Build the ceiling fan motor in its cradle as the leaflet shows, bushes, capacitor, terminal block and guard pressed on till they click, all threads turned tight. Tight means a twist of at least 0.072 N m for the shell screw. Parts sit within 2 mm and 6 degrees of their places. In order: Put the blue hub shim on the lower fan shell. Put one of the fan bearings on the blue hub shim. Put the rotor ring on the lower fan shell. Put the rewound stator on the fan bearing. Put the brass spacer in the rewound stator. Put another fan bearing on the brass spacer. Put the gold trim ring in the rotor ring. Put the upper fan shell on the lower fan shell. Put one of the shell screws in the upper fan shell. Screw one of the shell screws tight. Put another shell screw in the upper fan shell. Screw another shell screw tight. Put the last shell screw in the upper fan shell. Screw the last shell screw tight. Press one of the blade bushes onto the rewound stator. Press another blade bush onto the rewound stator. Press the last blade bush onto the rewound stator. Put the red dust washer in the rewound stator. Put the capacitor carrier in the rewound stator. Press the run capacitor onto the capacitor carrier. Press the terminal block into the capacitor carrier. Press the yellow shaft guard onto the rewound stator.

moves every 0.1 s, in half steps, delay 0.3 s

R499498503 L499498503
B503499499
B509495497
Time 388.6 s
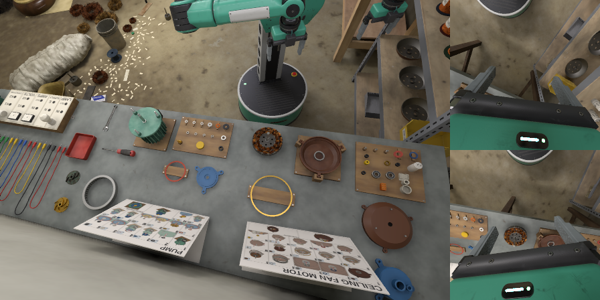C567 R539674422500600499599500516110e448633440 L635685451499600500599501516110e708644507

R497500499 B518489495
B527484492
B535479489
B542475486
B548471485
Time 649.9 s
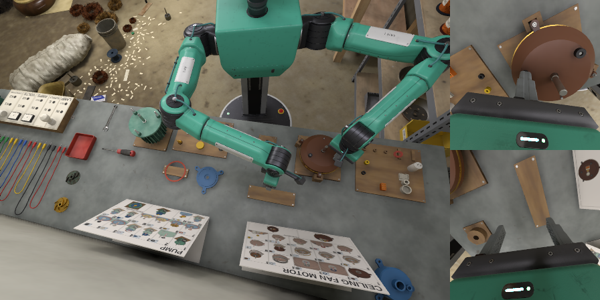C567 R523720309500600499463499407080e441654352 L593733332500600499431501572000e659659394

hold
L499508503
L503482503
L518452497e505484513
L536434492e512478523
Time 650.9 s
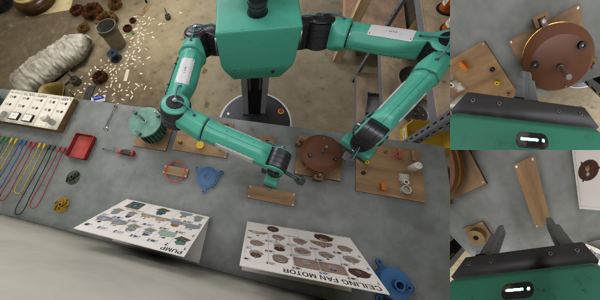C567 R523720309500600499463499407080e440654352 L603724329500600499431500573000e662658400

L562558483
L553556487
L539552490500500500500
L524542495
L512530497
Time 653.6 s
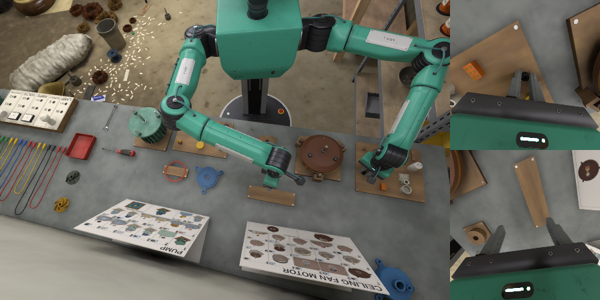C567 R523721309500600499463499407080e440654352 L627754322500600500432500573015e664667401

L455422538500508500500
L441436550500508500500
L434450555500508500500
L429460559502508499500e498484501
L426468563502508499500e497484497
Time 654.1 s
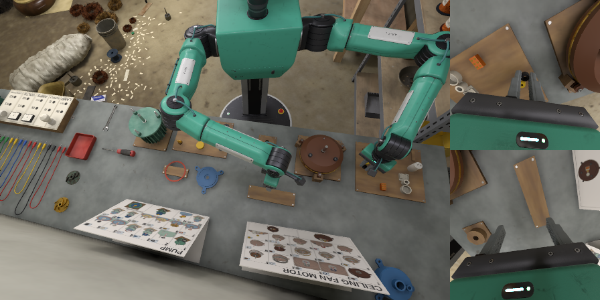C567 R523721309500600499463499407080e440654352 L620738328499600499435500576015e666663407

L423474564501508502500e496486495
L421480565501508502500
L423486564502508499500
L423496564502508499500
L429506559
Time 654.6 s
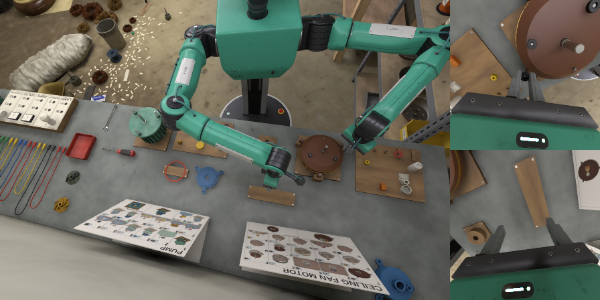C567 R523721309500600499463499407080e440654352 L600729344500600499441500581015e666660408

L457510537501502502500
L485512515
hold
hold
hold
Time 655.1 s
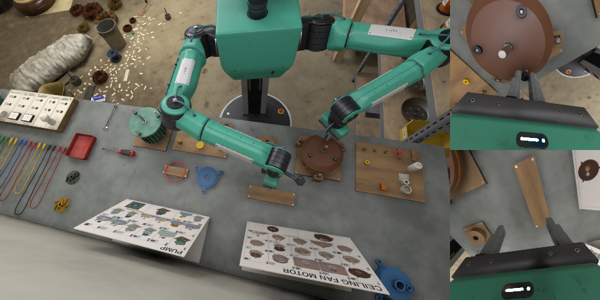C567 R523721309500600499463499407080e440654352 L585729356500600500445500584015e663659402

hold
L498506501
L498514501498500501500
L498512501
L498506501
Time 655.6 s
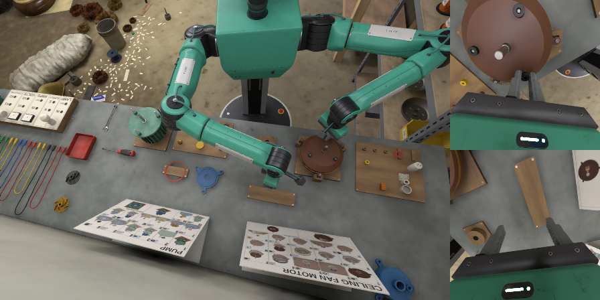C567 R523721309500600499463499407080e440654352 L585730356500600500445500584015e663659402

L498506501
L499506503
L499504503
L498506501
L498504501
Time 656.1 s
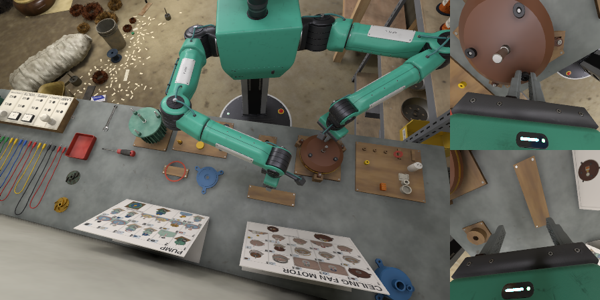C567 R523721309500600499463499407080e440654352 L585733356499600499445500584015e664660402

L496500502500500500510
L496498502498500501508
hold
hold
L499496503
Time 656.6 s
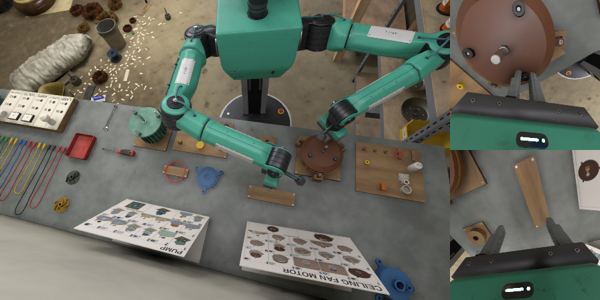C567 R523721309500600499463499407080e440654352 L585735356499600500445500584025e663661402

L499486503
L498476501e495484498
L498482501e494488496
hold
hold
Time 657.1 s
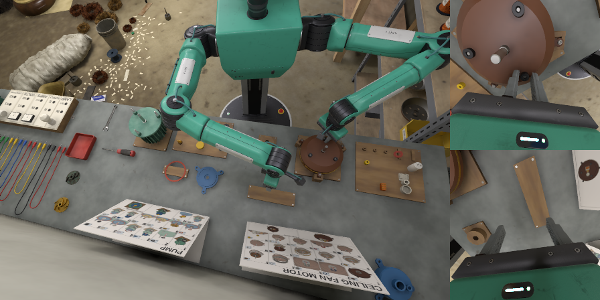C567 R523721309500600499463499407080e440654352 L585733356499600499445500584023e664659402

hold
L499498503499500498477
hold
L499498503500500500500
hold
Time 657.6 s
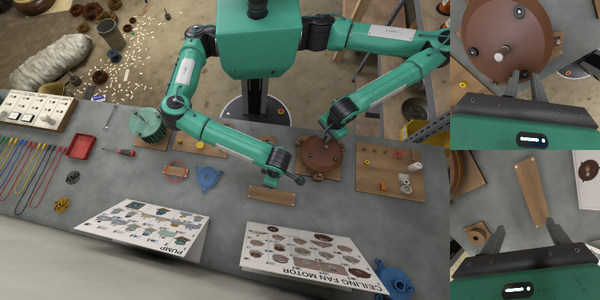C567 R523721309500600499463499407080e440654352 L585732356499600499445500584021e663659402

L498502501
L496506502
L497510503
L499514503
L499522503
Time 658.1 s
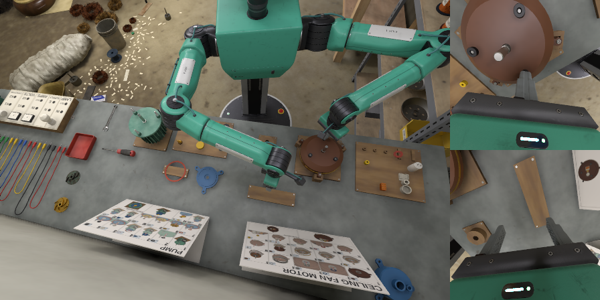C567 R523721309500600499463499407080e440654352 L585732356499600499445500584000e663659402

L499530503
L499532503
hold
hold
hold
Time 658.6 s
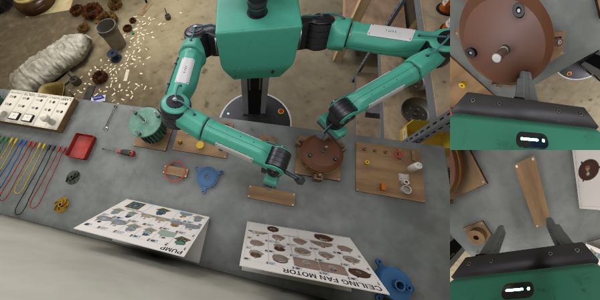C567 R523720309500600499463499407080e441654352 L585733356500600498445501584000e663660402

hold
hold
L499508503
L501480502503502501500
L513440499503508497500
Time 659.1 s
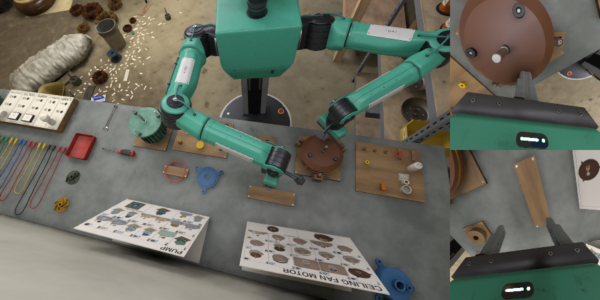C567 R523721309500600499463499407080e441655352 L585733356500600498445501584000e663660402

L528408499502516490500e502464516
L557418496504520488500
L584444489505524485540
L602478484507526484540
L607502482505526485540
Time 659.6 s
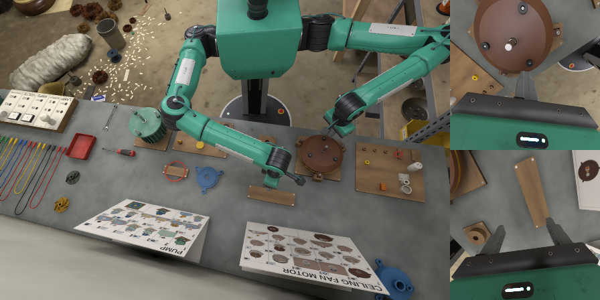C567 R523720309500600499463499407080e440654352 L592718355505600501454501589000e665656407

L607520482504524483521
L605528483501524482500
L603536483501526482500e511516532
L601544482501526482500
L598546481499526483500
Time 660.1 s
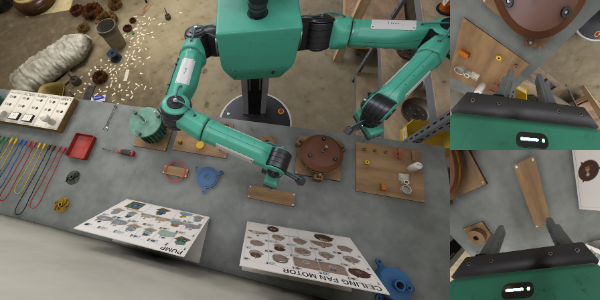C567 R523721309500600499463499407080e440654352 L620719351519598502476502597042e671662419

L597550484499526483500
L595554484498526484500
L593554483498524484500
L585554485498520486500
L572550485498516490500
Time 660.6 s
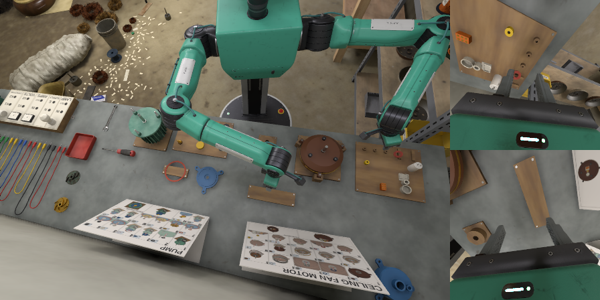C567 R523721309500600499463499407080e440654352 L647733346533594497501503600042e673668428

L550540490
L531530496
L515516500
hold
hold
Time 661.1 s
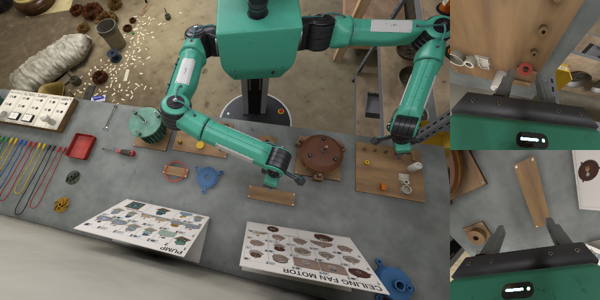C567 R523721309500600499463499407080e440654352 L664745343539592492512503599042e674671431

hold
L497498503498500494500
L495498504496498491500
L495498504497498493500
L499500503
L509518501
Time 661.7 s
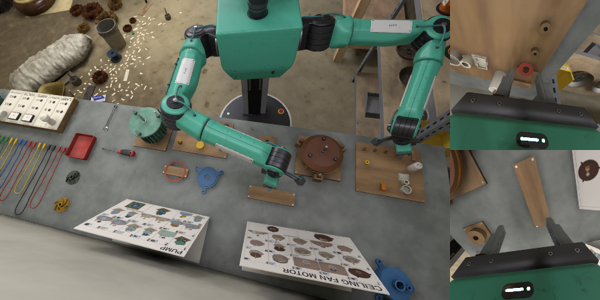C567 R523721309500600499463499407080e440654352 L665746343542590491512504599042e674671431

L517536499
L514530498
L506514500
L502504499
L501500502
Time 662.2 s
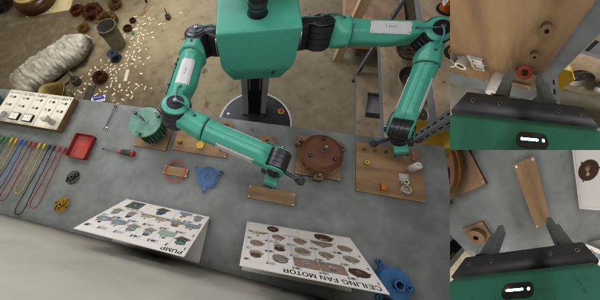C567 R523721309500600499463499407080e440654352 L668751343544589491511505599042e674672430

hold
L499498503500500500460
L498498501500500500460
L498498501500500500466
hold
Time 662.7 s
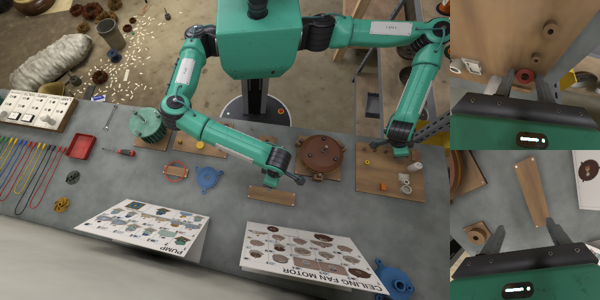C567 R523721309500600499463499407080e440654352 L668753342544589490512505599042e674672430

hold
hold
L499486503
L493470503
L465452504500492504500
L432438504502484510500
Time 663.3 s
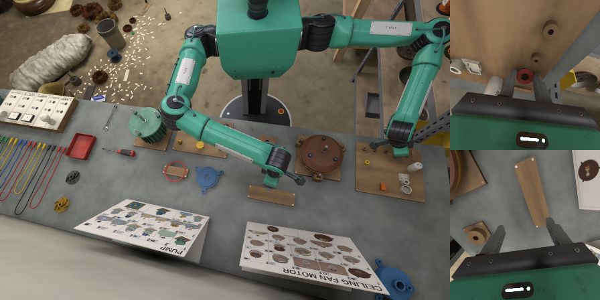C567 R523721309500600499463499407080e440654352 L668753342544590491512505599033e674672430

L412438502503478514500
L404446503502476516500
L402452504501474517500
L400454504501474519500e485476452
L398456503501474519500e485474454
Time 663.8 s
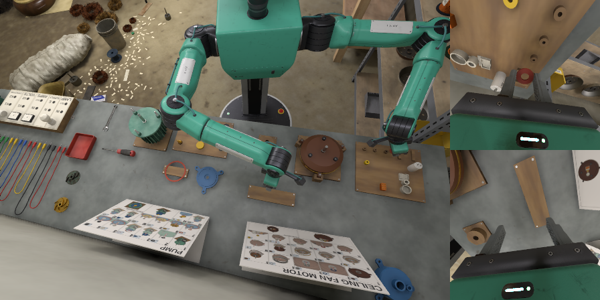C567 R523721309500600499463499407080e440654352 L653739342537593496499504600033e673669425

L395458502499474518500e483476453
L395460502499474518500
L395460502497476519500
L395462502496474517500
L395466502496474517500
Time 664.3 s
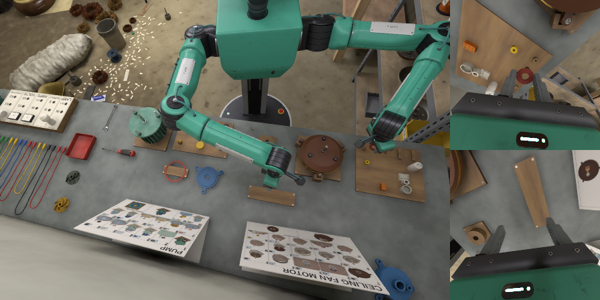C567 R523721309500600499463499407080e440654352 L626728343521598503474503597033e669663414

L392468501494474518500e474476452
L392472499493476516500e470476449
L394482500495482513500e467480447
L405496500497488508500e464486444
L440506501498494505500e476496462
